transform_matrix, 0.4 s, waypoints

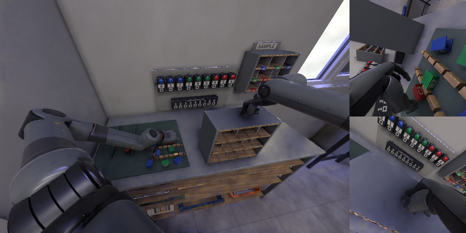R 686 33 279, -14 -8 -99, 76 63 -16, 0, tips 37 67 98, 25 46 64, 6 40 65, -13 37 59. L 507 375 60, 46 37 -81, -74 66 -11, 34, tips 17 -12 124, 27 -81 125, 6 -44 75, -13 -40 67. Base. Head 37 38. Camera 112 51 644, 63 47 -61, 60 -80 0
right matrix: -0.637 0.758 -0.141 0.686 0.770 0.633 -0.077 0.033 0.031 -0.157 -0.987 0.279; gripper: 0.000; thumb: 0.037 0.067 0.098; index: 0.025 0.046 0.064; middle: 0.006 0.040 0.065; ring: -0.013 0.037 0.059
left matrix: -0.492 -0.740 0.457 0.507 -0.650 0.662 0.372 0.375 -0.578 -0.114 -0.808 0.060; gripper: 0.034; thumb: 0.017 -0.012 0.124; index: 0.027 -0.081 0.125; middle: 0.006 -0.044 0.075; ring: -0.013 -0.040 0.067
base: 0.000 0.000 0.000
head: 0.641 0.663

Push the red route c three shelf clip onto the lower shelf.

right matrix: -0.638 0.751 -0.172 0.685 0.770 0.628 -0.115 0.031 0.022 -0.206 -0.978 0.254; thumb: 0.036 0.051 0.112; index: 0.025 0.047 0.065; ring: -0.013 0.037 0.060
left matrix: -0.496 -0.741 0.454 0.519 -0.651 0.663 0.371 0.381 -0.575 -0.111 -0.810 0.031; index: 0.026 -0.080 0.125; middle: 0.006 -0.043 0.075
